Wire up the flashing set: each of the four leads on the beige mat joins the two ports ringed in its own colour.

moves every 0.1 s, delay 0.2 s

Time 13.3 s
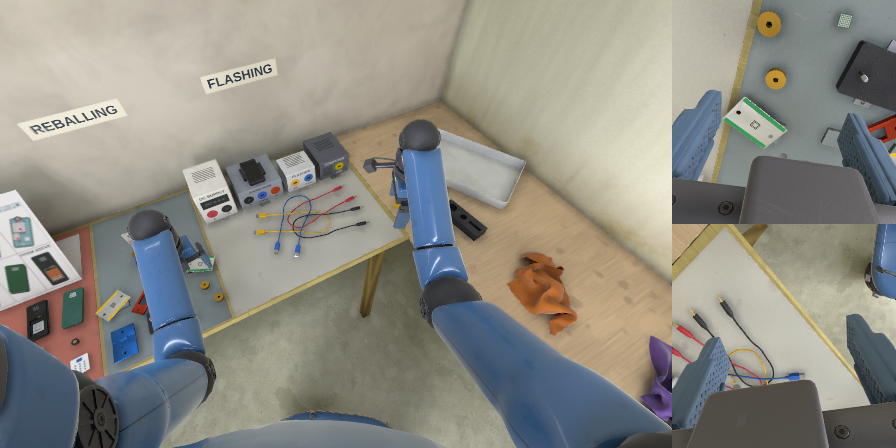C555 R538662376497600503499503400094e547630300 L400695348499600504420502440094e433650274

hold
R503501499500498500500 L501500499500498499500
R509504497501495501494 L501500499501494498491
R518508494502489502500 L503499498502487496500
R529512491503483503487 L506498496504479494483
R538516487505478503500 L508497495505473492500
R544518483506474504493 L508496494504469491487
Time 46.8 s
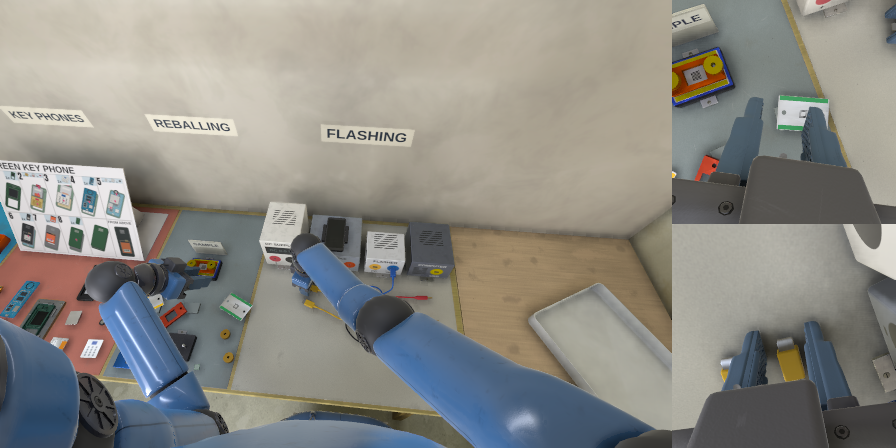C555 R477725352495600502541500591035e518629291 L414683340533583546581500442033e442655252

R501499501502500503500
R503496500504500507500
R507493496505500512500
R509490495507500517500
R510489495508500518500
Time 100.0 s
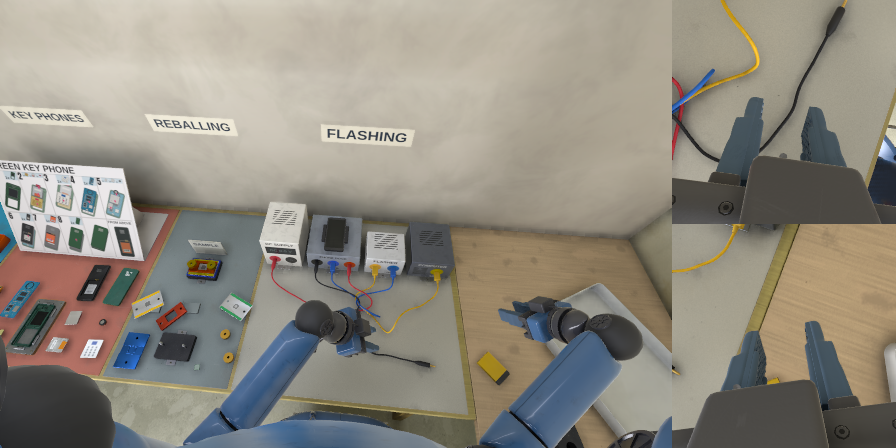C555 R602687319477583551591500541034e555655239 L527704304557582504506500400033e442655244

L543514489500511499500
L532516491500509499500
L522517495500507499500
L513514498500505499500
L506509499
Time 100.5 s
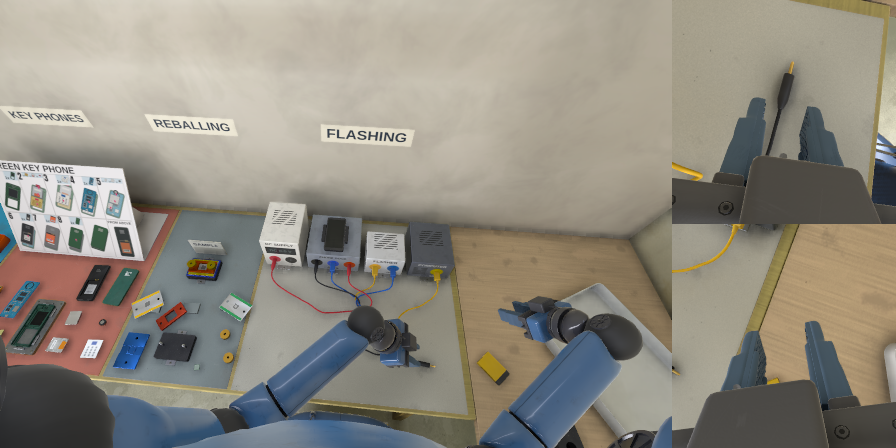C555 R602687319477583551591500541034e555655239 L548710298558581492487500401030e452655253

L502504500500501500500
hold
hold
hold
L503503500500501500500
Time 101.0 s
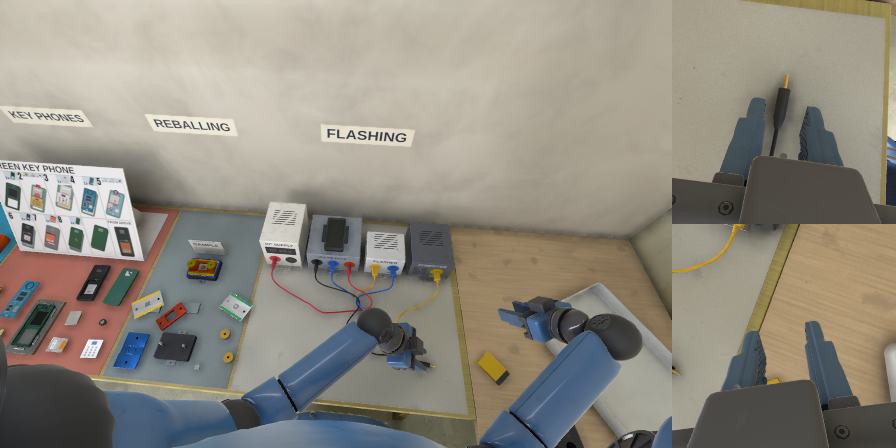C555 R602687319477583551591500541034e555655239 L552715297558581489482500402030e456654256

L505506499500502500500
L507509499500503500500
L508512499500503500500
L506512499
L503510500
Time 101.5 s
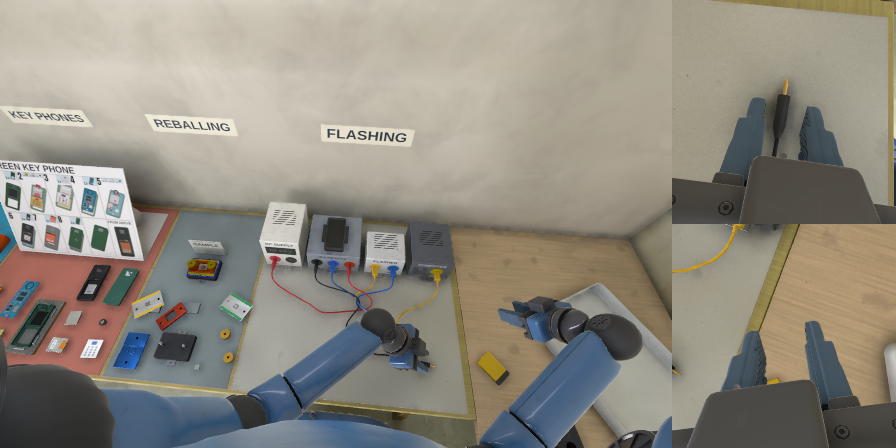C555 R602687319477583551591500541034e555655239 L555718297557581487478500402030e458654257

L501507500
L500504499500500500470
L500502499
hold
hold
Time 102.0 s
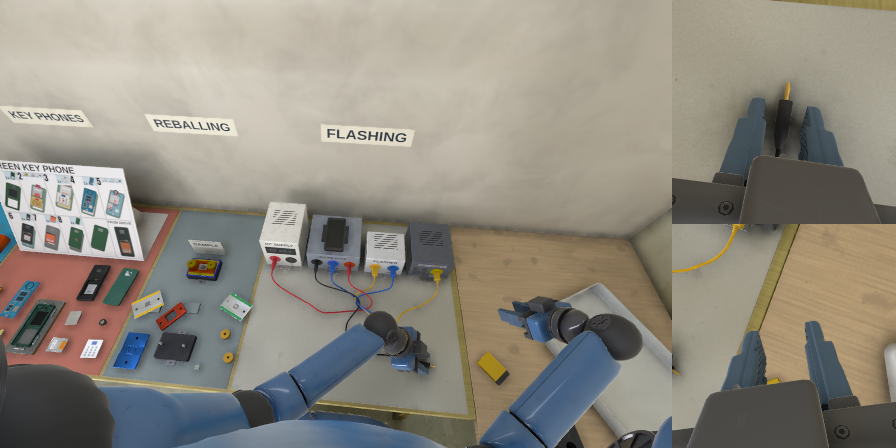C555 R602687319477583551591500541034e555655239 L556723297557581487477500403030e461653259

hold
L500500500
hold
L500496500
L499491500
L497484501500499500500
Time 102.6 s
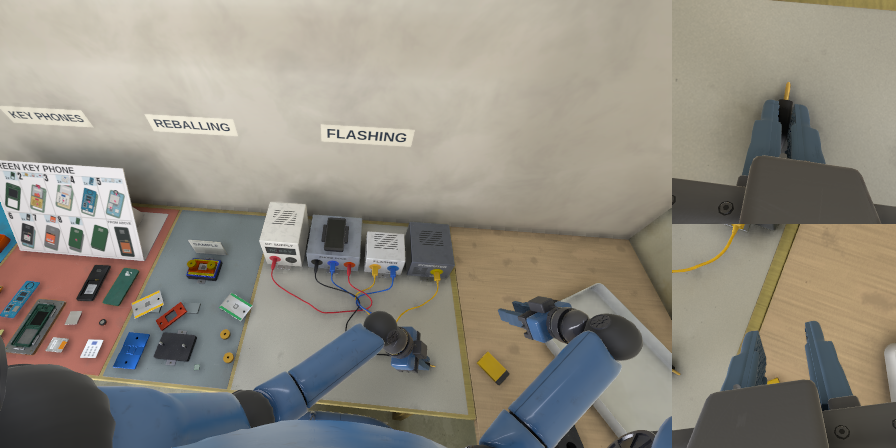C555 R602687319477583551591500541034e555655239 L556723297557581487477500403010e461653259

L495476503500497500500
L490468506500493500500
L484464511500488499500
L475467517500482500500
L466473522500478500500
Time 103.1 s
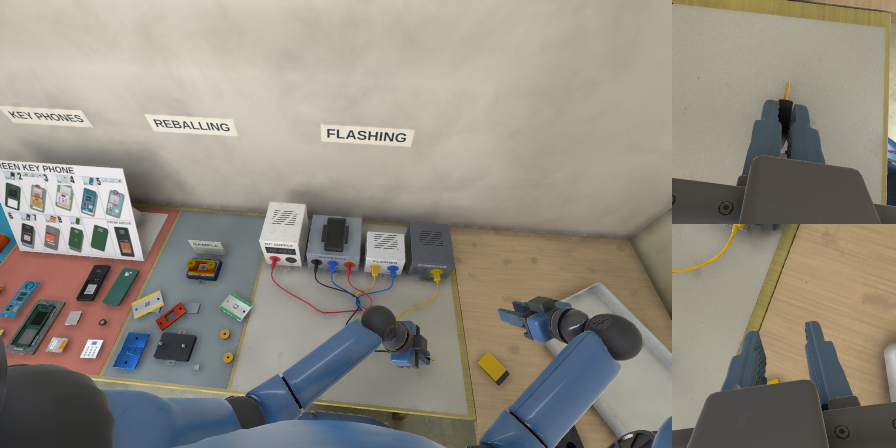C555 R602687319477583551591500541034e555655239 L553710299558581492485500401010e454654255

L459483527500476500500
L454492530500475500500
L451497532500474500500
L449499533500474500500
L448501533500475500500
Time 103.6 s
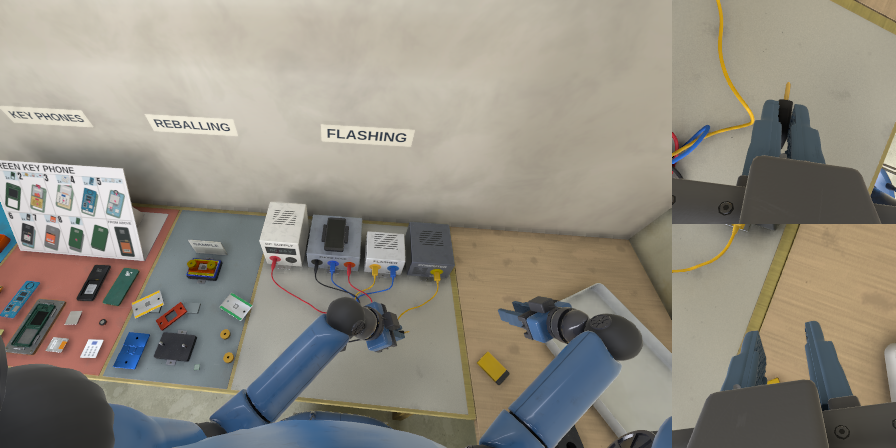C555 R602687319477583551591500541034e555655239 L534699311557581514523500403010e444655247

L448501532501475501500
L447501532501474501500
L447501532500474500500
L447501532500474500500
L446501531500474501500
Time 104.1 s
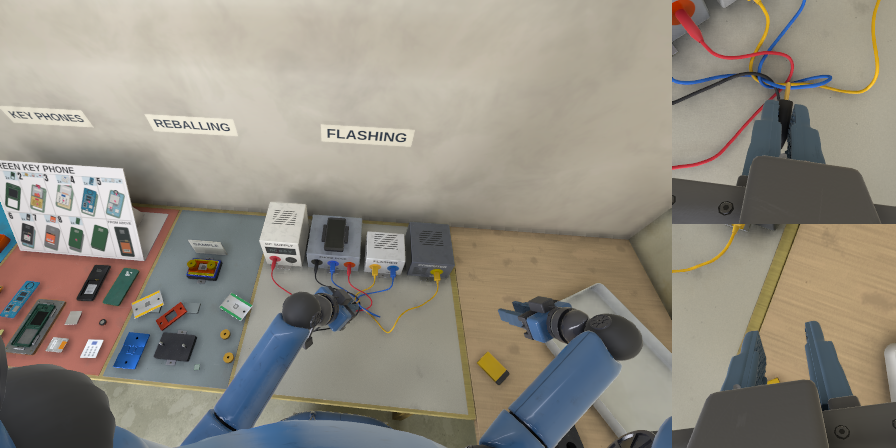C555 R602687319477583551591500541034e555655239 L503699331543581541570499428010e439654236

L446502531500474501500
L448503532500475501500
L452506531500476501500
L459510529500479501500
L470512524501484501500
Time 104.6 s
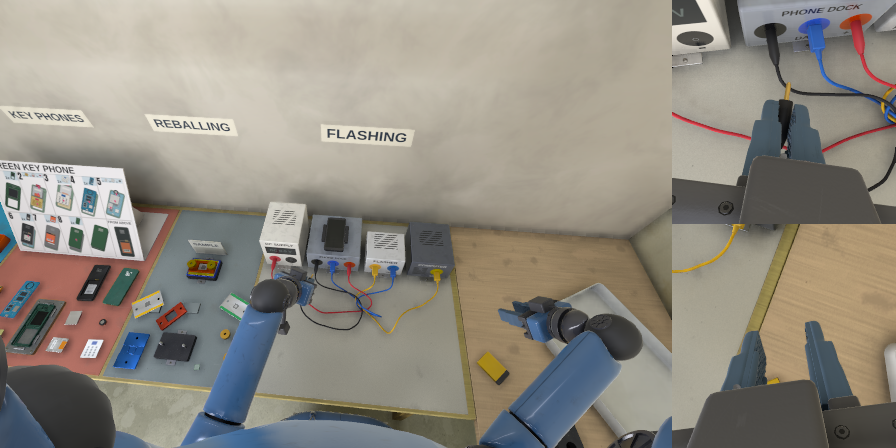C555 R602687319477583551591500541034e555655239 L474700348519581556595499468010e443654239

L482512519501489501500
L491510513500494500500
L497507507
L500503502
hold
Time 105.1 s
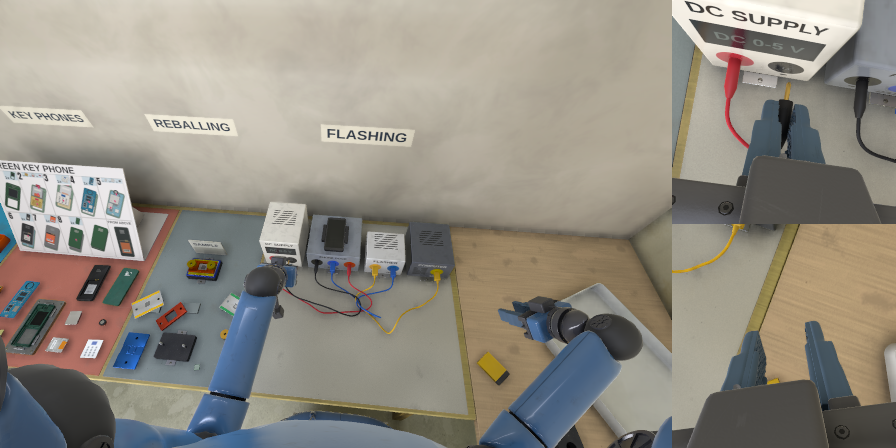C555 R602687319477583551591500541034e555655239 L463705358506581559599500490010e445655245

hold
L500500500
L500501500
L500505501
L500510502
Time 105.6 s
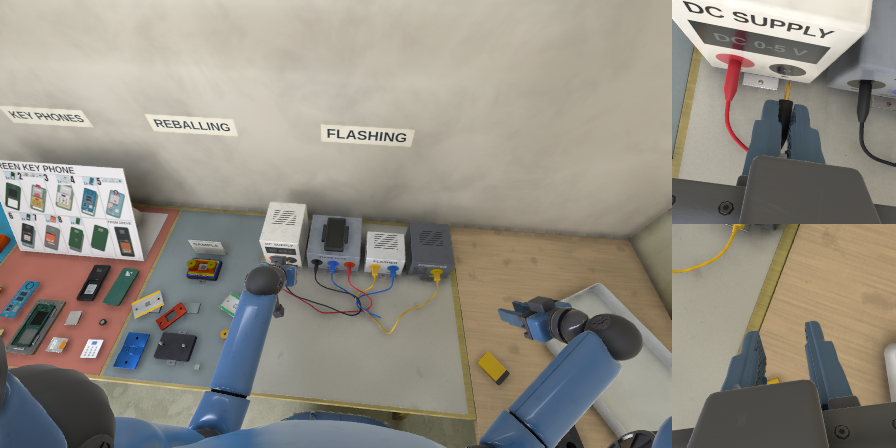C555 R602687319477583551591500541034e555655239 L463706359506581559599500490010e445655246

L501515504501499500500
L501518505
L501513506
L500505507
L500501507
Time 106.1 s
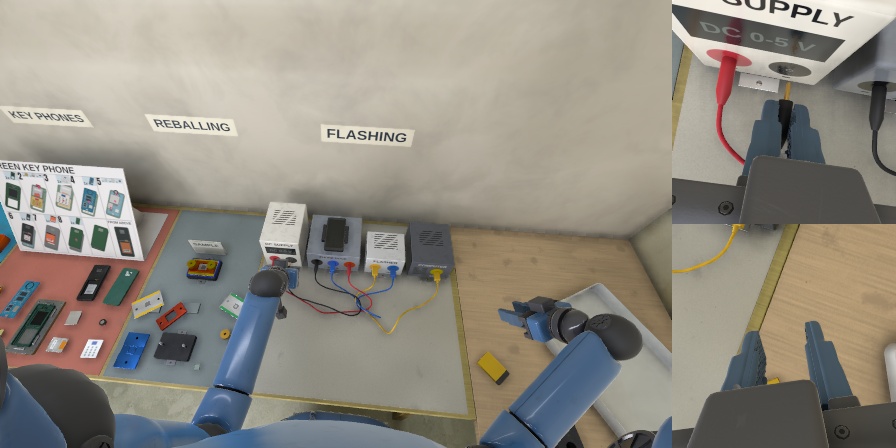C555 R602687319477583551591500541034e555655239 L463713361506580559600500491010e445655247

L501501507
L501500509
L501499510
L501499511
L501499513501500500500
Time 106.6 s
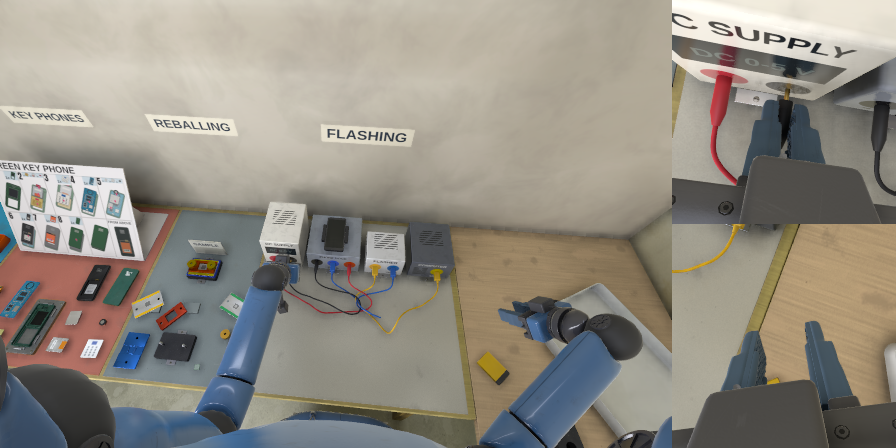C555 R602687319477583551591500541034e555655239 L463714365506580559600500491010e446655252

L501499514502500500500
L501499513503500500500
hold
hold
hold
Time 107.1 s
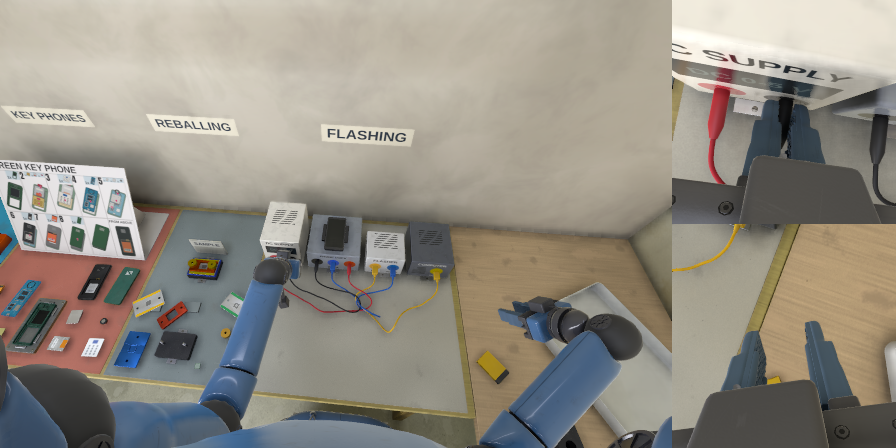C555 R602687320477583552591500541034e555655241 L464714369505581559600500491010e447655257

L502499517
L502499521504500500500
L501499518
L501499513504500499500
L500500506502500499500
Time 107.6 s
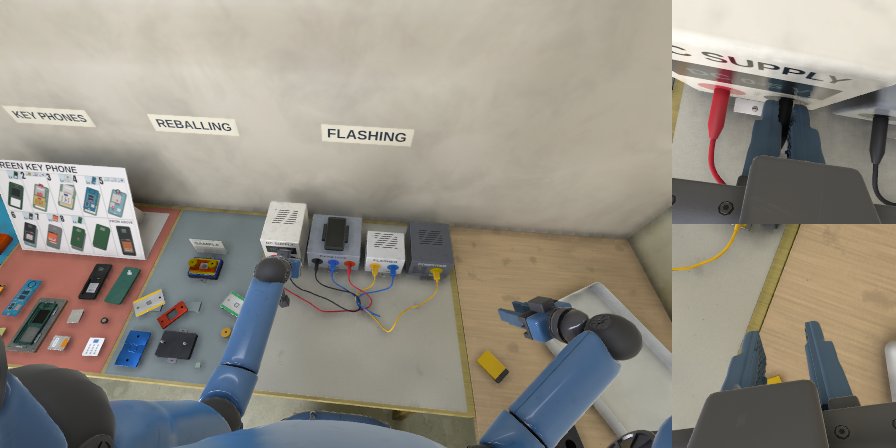C554 R602687320477583552591499541034e555655242 L464714370505581558600500491010e447655259

L500500500501500500500
L500500499
hold
hold
L500500500500500500513
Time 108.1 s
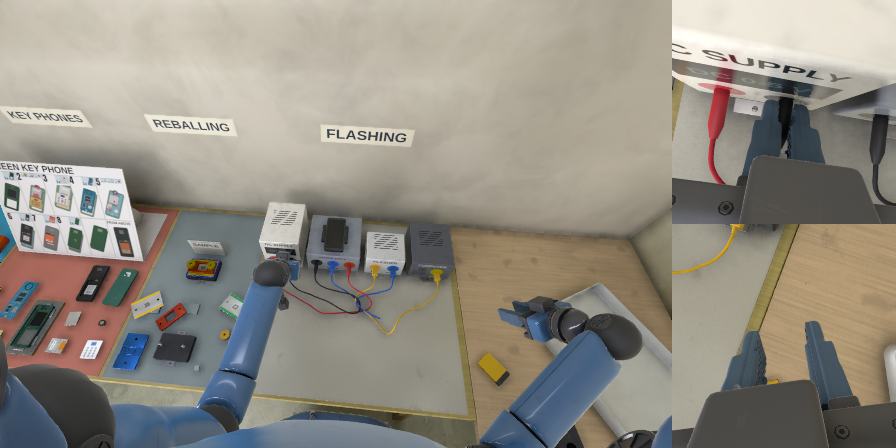C555 R602687319477583551591500541034e555655239 L463714366505581559600500491010e446655254

hold
hold
hold
L500499499
hold
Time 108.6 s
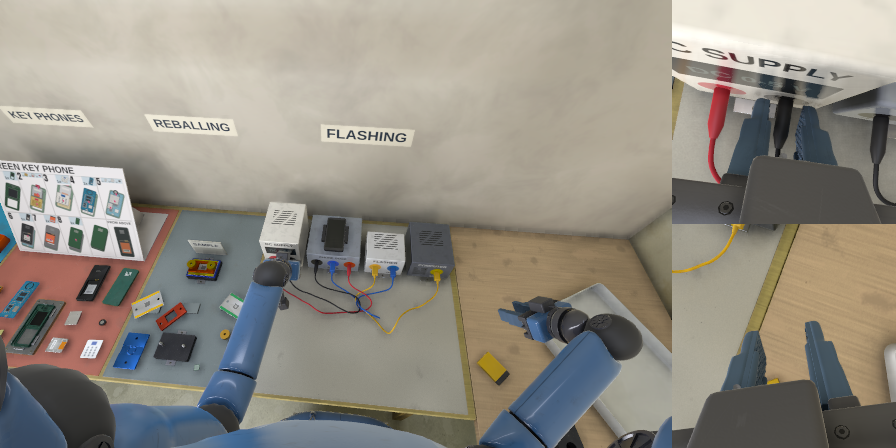C555 R602687319477583551591500541034e555655239 L463714367505581559600500491023e446655254

L500498499
L500495497
L497490493500501500500
L493484489500502500500
L484480483500503500504
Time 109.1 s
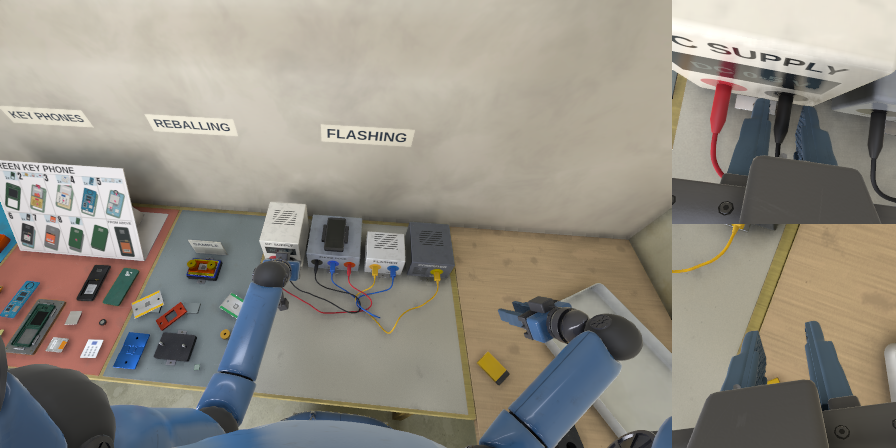C555 R602687319477583551591500541034e555655239 L463713365505581559600500491023e446655253

L473478477499504500500
L464479473499506500509
L457481471499508500500
L454482470499509500505
L453483470499509501500
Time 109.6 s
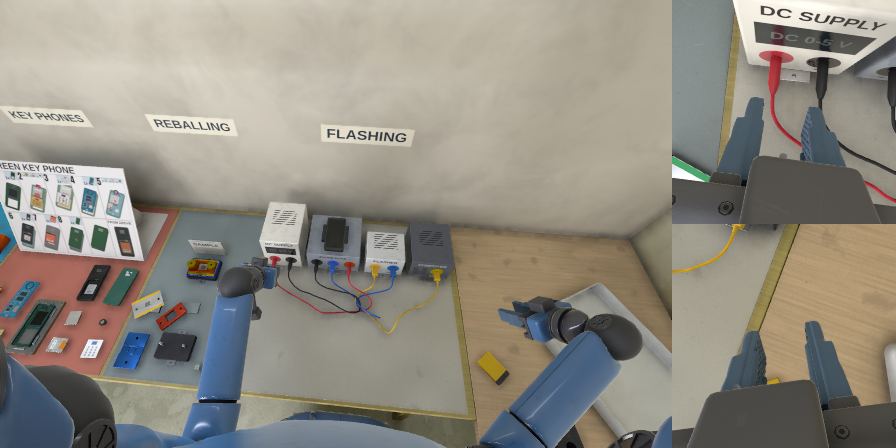C555 R602687319477583551591500541034e555655239 L450702354511581557598500482032e445655242

L455484472498508501504
L460485475498507501500
L469489481499505501500
L479493487499503500500
L488496493499502500500
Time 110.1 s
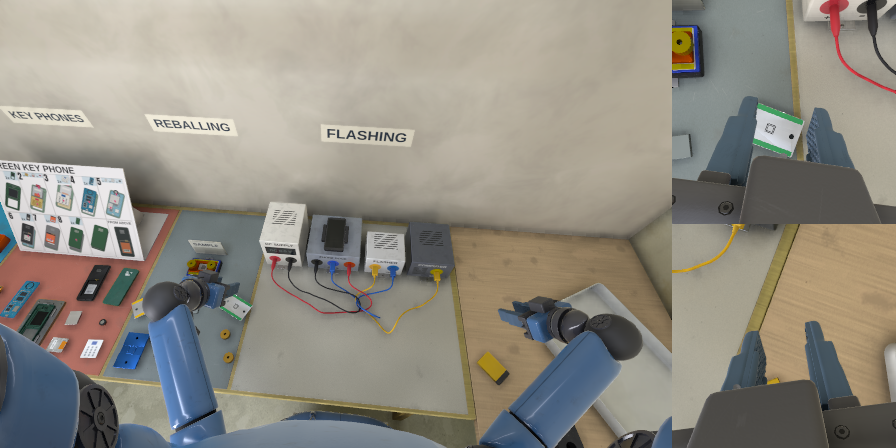C555 R602687319477583551591500541034e555655239 L426692339519582553594500467041e451654236

L495499498
hold
hold
hold
hold
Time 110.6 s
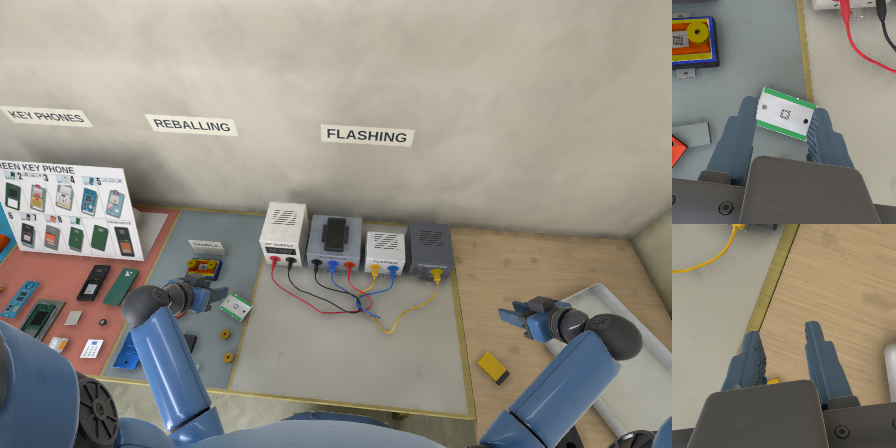C555 R602687319477583551591500541034e555655239 L422691336520583552594500465041e451654238

hold
hold
hold
hold
hold
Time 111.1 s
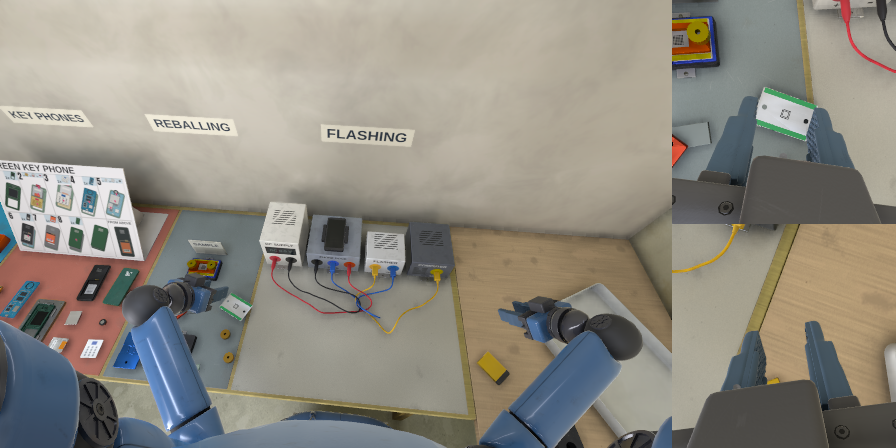C555 R602687319477583551591500541034e555655239 L422691336520583552594500465041e451654238

done
